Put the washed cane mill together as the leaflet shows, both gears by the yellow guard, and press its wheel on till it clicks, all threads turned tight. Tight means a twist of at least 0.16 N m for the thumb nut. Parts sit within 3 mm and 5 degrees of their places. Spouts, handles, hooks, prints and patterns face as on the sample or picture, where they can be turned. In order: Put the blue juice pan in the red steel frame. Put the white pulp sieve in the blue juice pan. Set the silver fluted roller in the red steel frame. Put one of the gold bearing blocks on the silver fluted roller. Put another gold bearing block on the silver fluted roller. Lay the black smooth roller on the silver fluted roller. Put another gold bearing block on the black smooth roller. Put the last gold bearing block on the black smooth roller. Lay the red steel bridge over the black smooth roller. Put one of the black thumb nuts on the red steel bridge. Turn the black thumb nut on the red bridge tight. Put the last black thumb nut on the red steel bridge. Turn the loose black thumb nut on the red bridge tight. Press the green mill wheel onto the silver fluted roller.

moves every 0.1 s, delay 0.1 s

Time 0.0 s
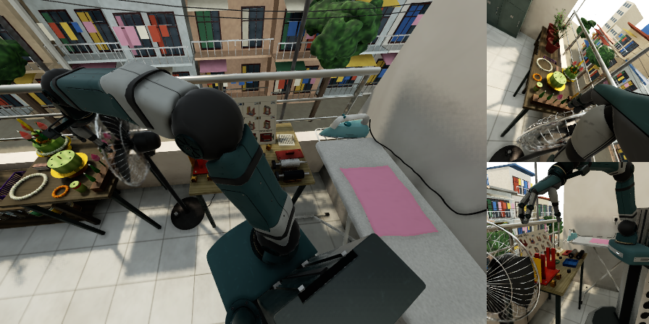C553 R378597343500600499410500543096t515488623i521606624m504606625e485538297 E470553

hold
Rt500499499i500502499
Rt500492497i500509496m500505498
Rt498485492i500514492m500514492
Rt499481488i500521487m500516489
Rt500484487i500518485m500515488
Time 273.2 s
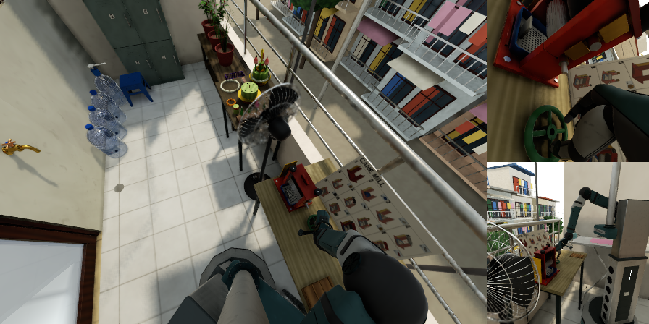C561 R591713285526596489538500593022t515521624i515572626m506544574e550578240 E625561

hold
hold
R500502500501501501500
R500505500501503502500
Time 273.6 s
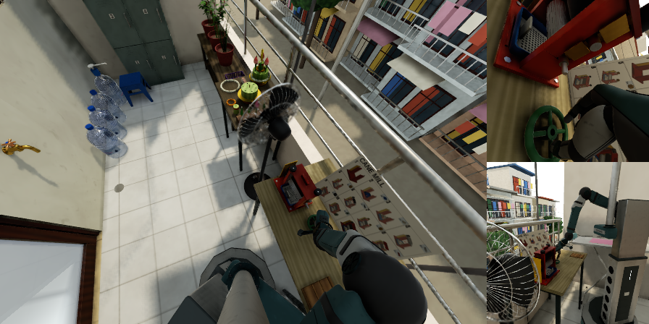C561 R591713285525596490538500593022t515521624i515572626m506544574e550578240 E625561

R500509500501503502500
R500512501501502502500
R500512500
R500509500
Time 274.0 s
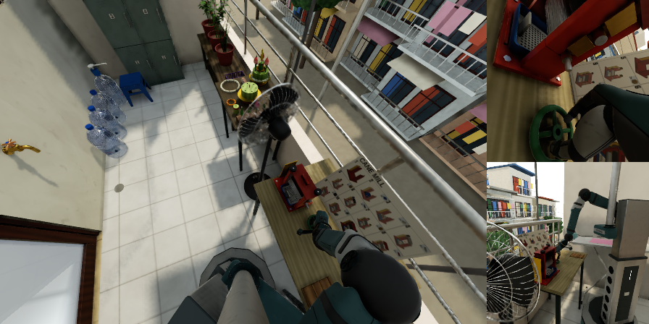C561 R591717285522597490541500591022t515521624i515572626m506544574e551582242 E625561

R500504500500500500500
hold
hold
Rt500505500i500494500
hold
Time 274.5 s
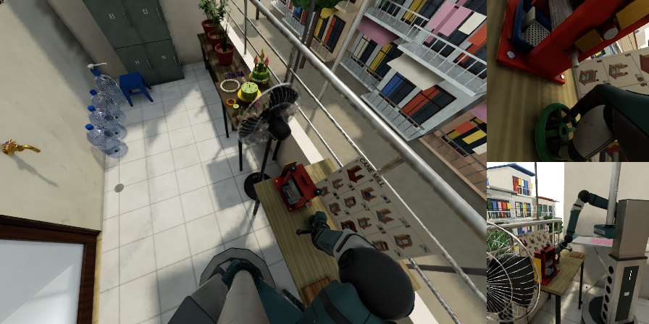C561 R591719285522597490541500591021t515522624i515572626m506544574e552583242 E625561

Rt500505500i500494500
Rt500504500i500494500
Rt500504500i500494500
Rt500504500i500498499
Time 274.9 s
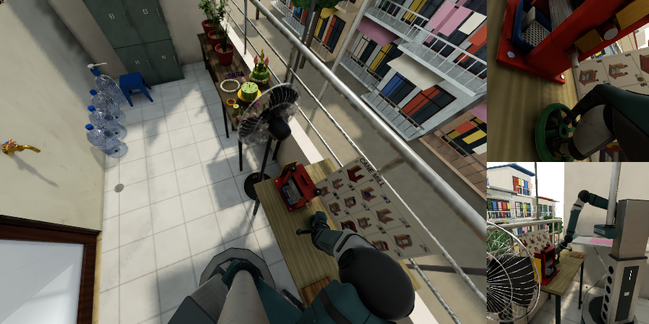C561 R591719285522597490541500591012t515528624i515565626m506544574e552583242 E625561

Rt500501500i500496499
Rt500502499i501495499m500500498
Rm500500497
hold
Ri500497499m500500498
hold
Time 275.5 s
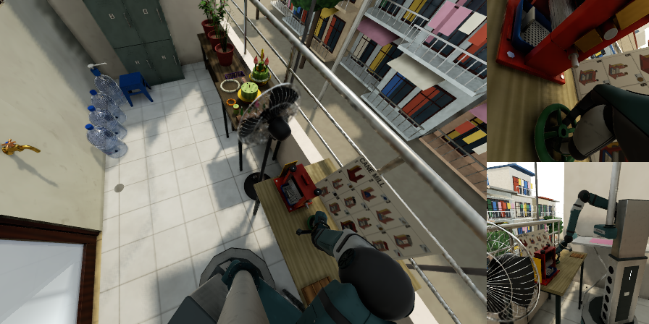C561 R591719285522597490541500591011t515527624i515562626m506544571e552583242 E625561

hold
R500500500500498498500
R499500500499495496500
R498500500497491493500
R498500500497488491500
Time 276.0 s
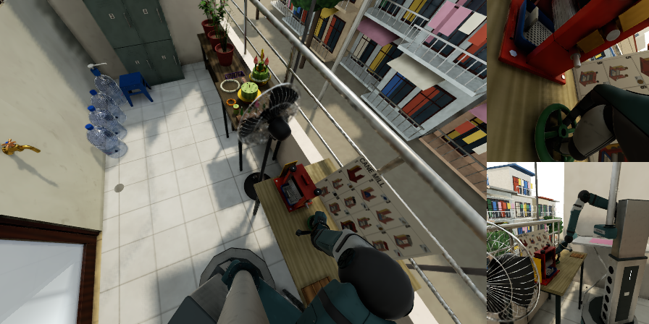C561 R590719285526596490537500593011t515527624i515563626m506544571e551584242 E625561

R498501499497487489500
R498501499497487487500
R497501499497487487500
R497502499498487486500
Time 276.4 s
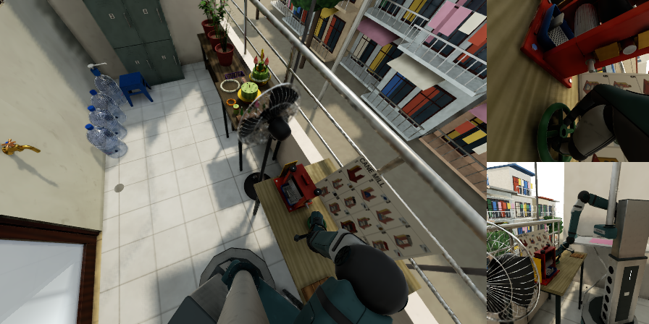C561 R590719285545589492518499598011t515527624i515563626m506544571e551586244 E625561

R497502499499488485500
R497502498499489485500
R497502498499489484500
R497503498500490484500
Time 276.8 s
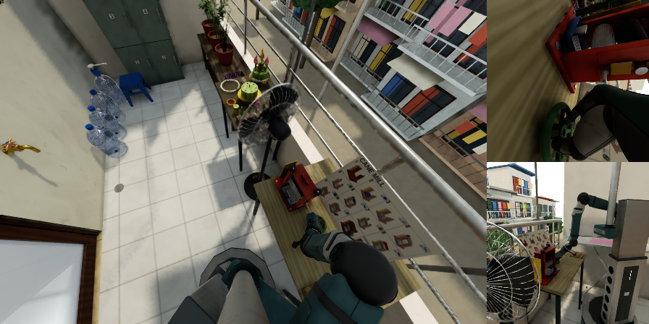C561 R590720285564577500500500600011t515527624i515563626m506544571e551590246 E625561

R498503499501491484500
R498502499501493484500
R499502499501495488500
R499502499501497492500
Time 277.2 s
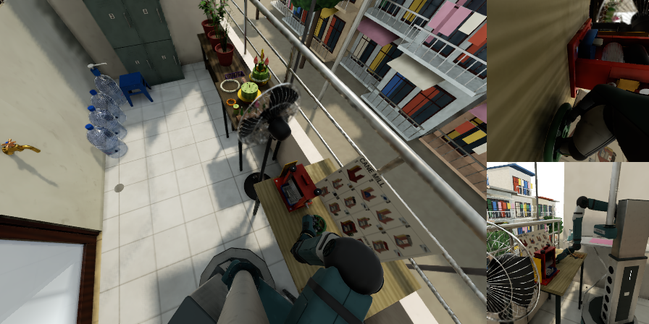C561 R590720285579560510487500599011t515527624i515563626m506544571e551597247 E625561

hold
hold
hold
Rt501508498i501494498
Rt502514497i502488497m500500498
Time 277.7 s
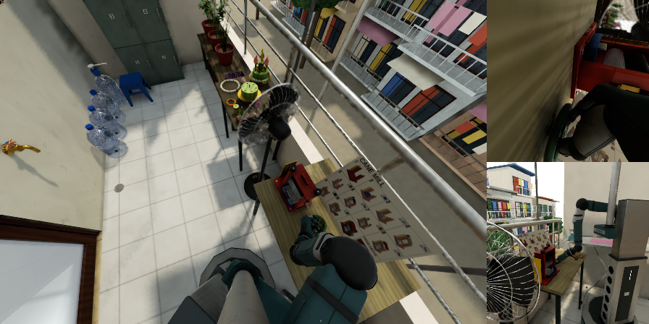C561 R590720285582556512485500599011t515527624i515563626m506544571e551599248 E625561

Rt503519495i503483495m500500497
Rt502520494i503482493m500500497
Rt503523492i504478491m500500497
Rt503527490i504475489m500500497
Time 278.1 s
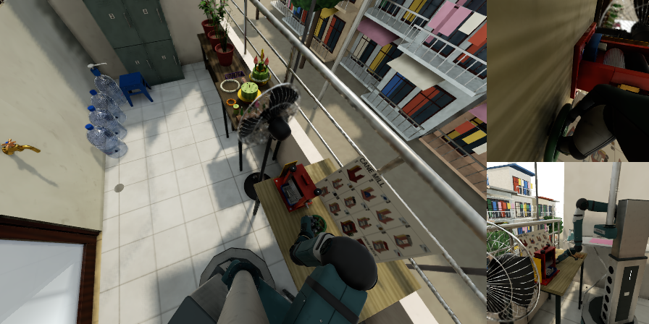C561 R590720285582556512485500599009t515529624i516561625m506544568e551599248 E625561

R500499500t504531488i505472487m500500497
R500496499t505533485i504469484m500500497
R500490500t506536483i504466481m500501498
R500482501503502503500i506466482
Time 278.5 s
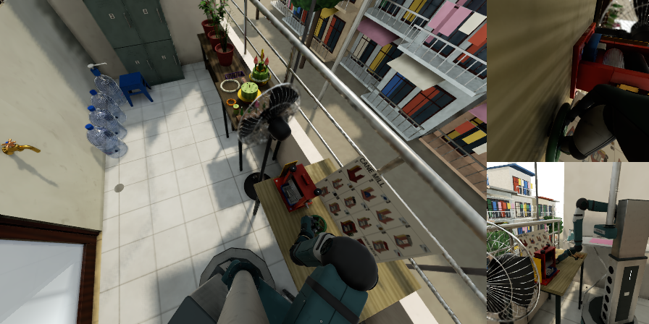C561 R589719284582556512485500599008t516530624i515561625m506544564e551597247 E625561

R499478500507505507500m500501499
R499481500511509512500
R498487500514512516500
R498491500517513519500
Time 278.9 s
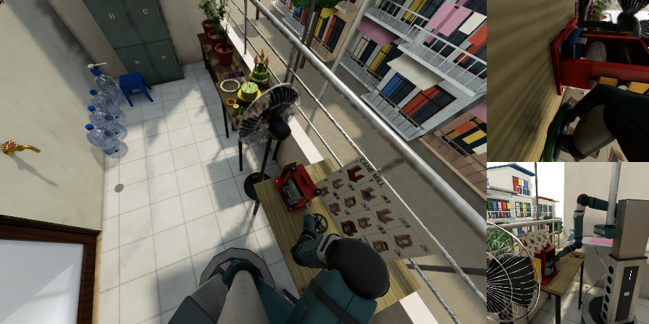C561 R589711285574566512496487599008t516530624i516561625m506545563e550589246 E625561

R498492500518514519500
R498492500518514520500
R498492500518514520500
R498492500518514519500
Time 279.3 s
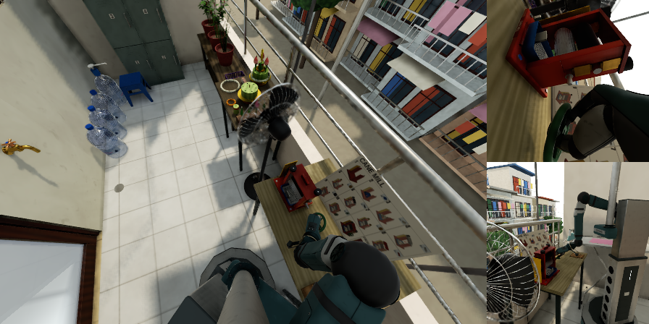C561 R587709285555582517524464590008t516530624i516561625m506545563e551586244 E625561

R498493499518514519500
R498493499519514520500
R498493498519514520500
R498494498519514520500
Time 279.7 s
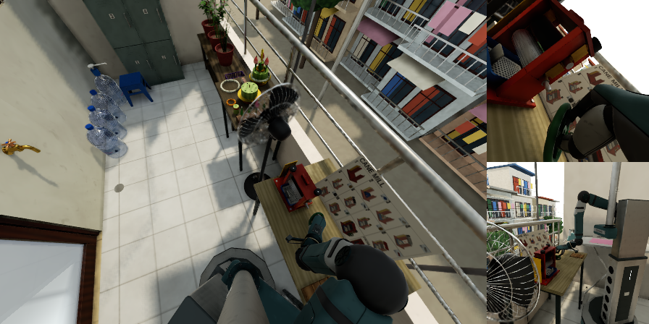C561 R585706286535588532554453570008t516530624i516561625m506545563e551584242 E625561

R498494498519514519500
R498494499519513519500
R497495500518512519500
R495496504516510516500
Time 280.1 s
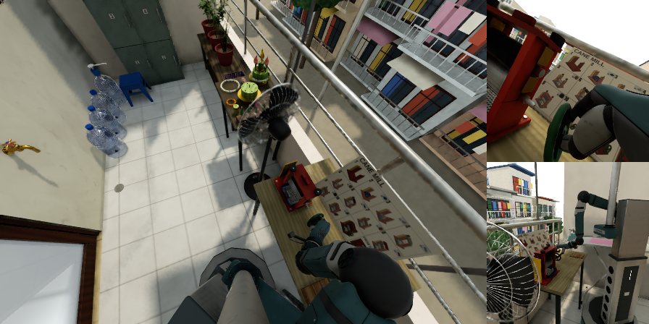C561 R584704286517584551579457543008t516530624i516561625m506545563e552585242 E625561

R494497510512506513500
R494498513507502507500
R496499511502499502500
R498499506
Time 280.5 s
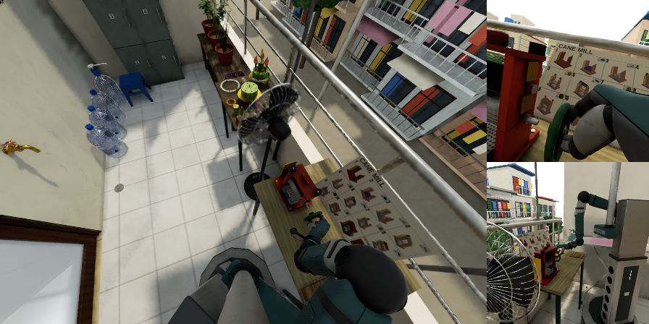C561 R581703291508578562588465532008t515530624i516561625m506545563e551586244 E625561

hold
R499499500
hold
R499499500501500500500
R498500501503500498500
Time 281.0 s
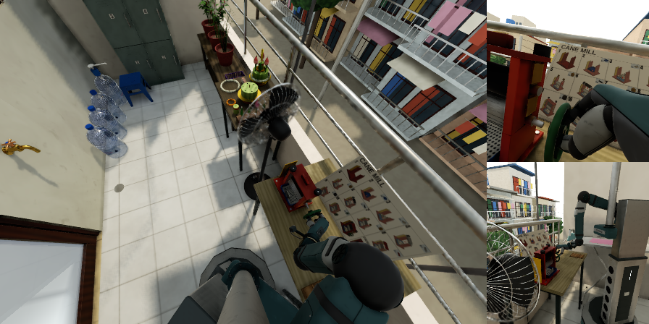C561 R581703292508578563588465532008t515530624i516561625m506545563e550586244 E625561

R498500502505499496500
R497500503508499494500
R496500504510499493500
R496500505508499494500t506535483
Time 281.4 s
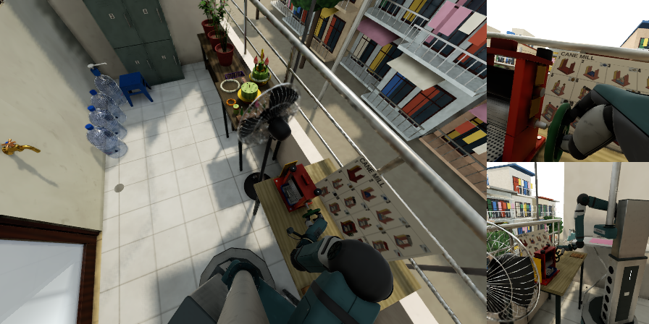C561 R580703293513569571584455529008t515530624i516561625m506545563e551593246 E625561

R496500506504499497500
R497499505
R498499504501499500500
hold
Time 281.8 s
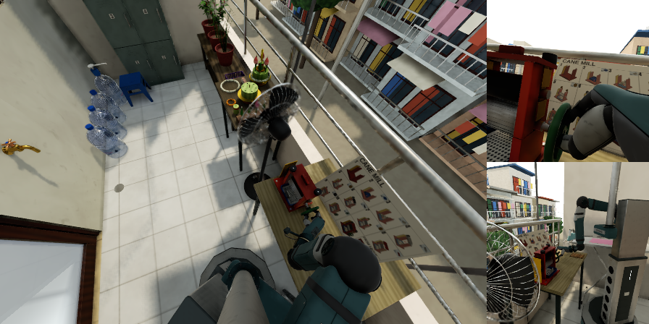C561 R579703296514566574583451528008t516530624i516561625m506545563e550595248 E625561

hold
R500499500
hold
hold
R500499501
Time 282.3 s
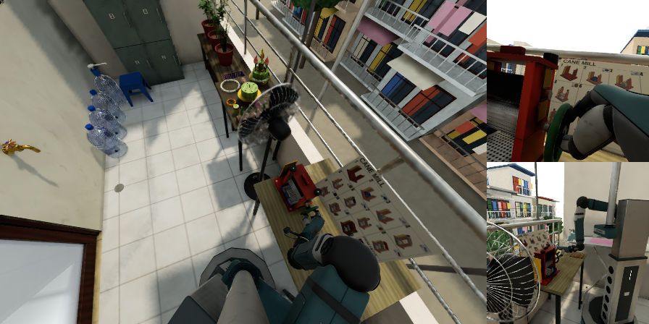C561 R579703296514566574583451528008t516530624i516561625m506545563e550595248 E625561

R499499502499500501500
R499499504499499501500
R498499505499499501500
R498499506499499502500
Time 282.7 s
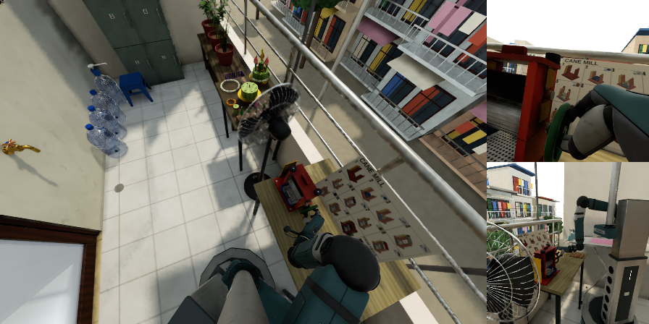C561 R578703298512567573583453530008t516530624i516561625m506545563e549594248 E625561

R498499506
R498499506499499502500
R498500507
R498500508
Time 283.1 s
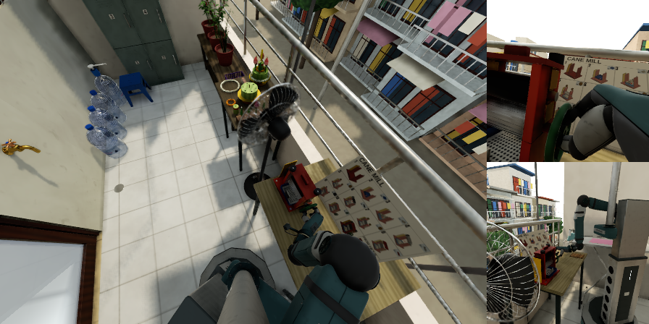C561 R577703300510569572584456531008t514530624i516561625m506545563e548593249 E625561

R499500508500499501500t508535484
R498500508t505534484i507465481
R498500508500499500500
hold
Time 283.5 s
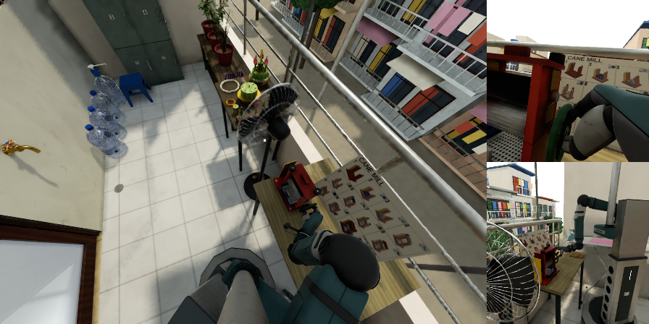C561 R577703300509569572585457531008t513530623i515561625m506545563e547592249 E625561

hold
R499501506
R499501504
R500501501500500499500
R501501499
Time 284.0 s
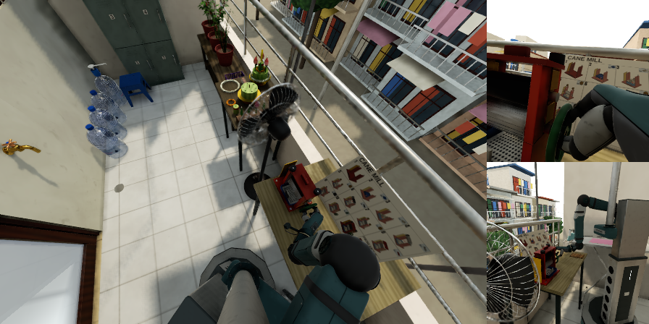C561 R577703300509569572585457531008t513530623i515561625m506545563e548593249 E625561

R501501498500500500500
R501501497
R501500497499500500500
hold
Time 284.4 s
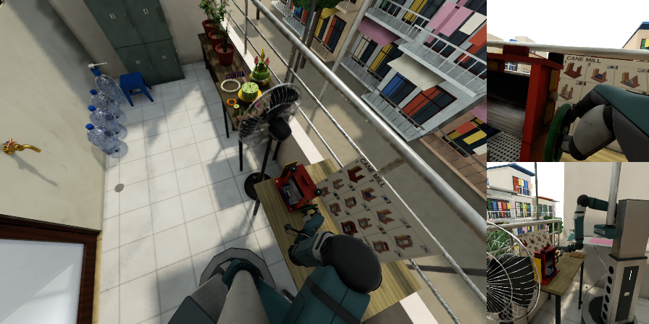C561 R578703298510569572585456530008t515530624i516560625m506545563e549592248 E625561

R500500497500500500500
hold
hold
R501501497t501527490i504474488
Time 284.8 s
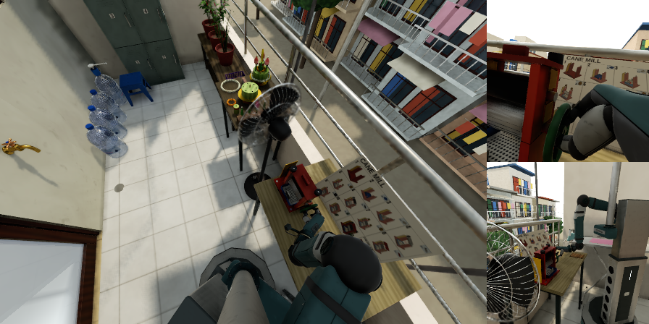C561 R578703298510569572584456530008t516530624i516560625m506545563e549593247 E625561

Rt500510498i501491497
R502501493500501500500t499499500i499501500
R503500488500502500500t499498500i498503500
R505497481499503501500t498497499i499505500
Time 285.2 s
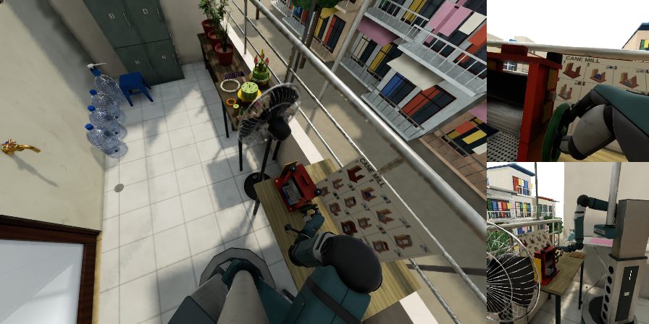C561 R579703297511569572585456529012t518527625i516562625m506545563e550593247 E625561

R507492478500504500500t498492500i499510500m500498504
R507484481500504500500t500494500m500499504
R506478484500503500500t500497500m500499507
R504480489500502500500m500500506
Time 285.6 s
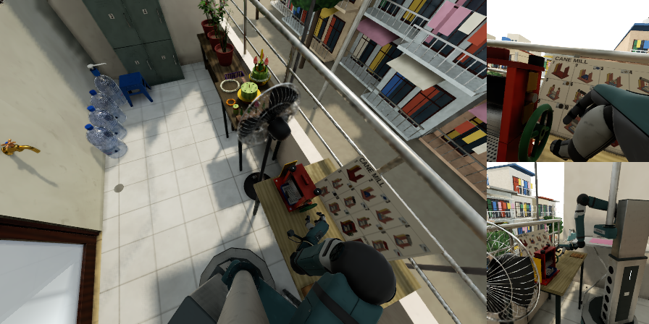C561 R581698289514569571586456525021t515521624i515571625m506544566e552586243 E625561

R502487493500501500500m500500506
R501494497m500500502
Rm500500502
R500500499500500500500m500500502
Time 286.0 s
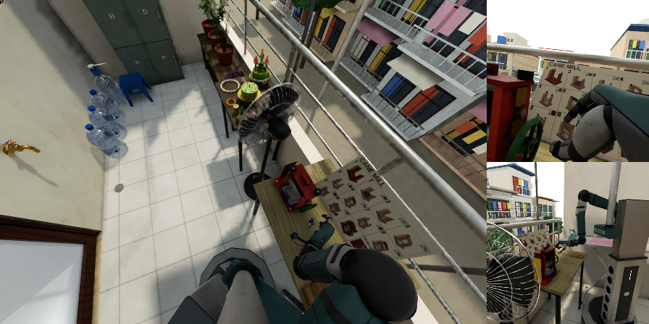C561 R582693286516569571587456524022t515521624i515572625m506544572e552583241 E625561

hold
R500500500
hold
hold
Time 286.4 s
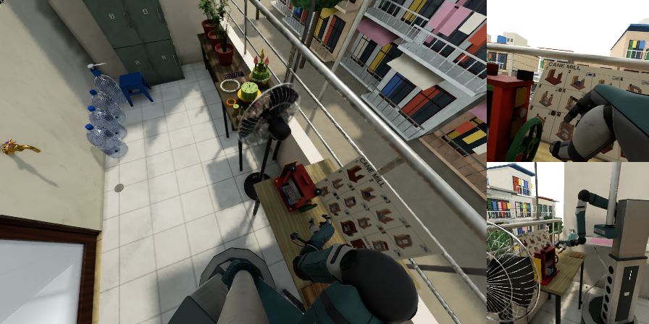C561 R582693286516569571587456523022t515521624i515572625m506543574e552583241 E625561

hold
hold
hold
hold
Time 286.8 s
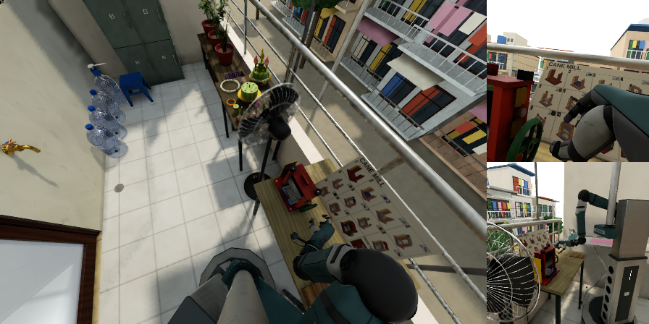C561 R582693286516569571587456524022t515521624i515572625m506543574e552583241 E625561

done
